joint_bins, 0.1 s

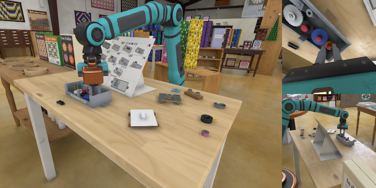R joints 6 17 90 0 73 -57, 816 -84 49, 0 1 -100, -77 64 1, 23. Base. Camera 1200 398 277, -78 -52 -36, -56 82 4

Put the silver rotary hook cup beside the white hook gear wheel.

124 123 132 128 129 134 53 128 128 128
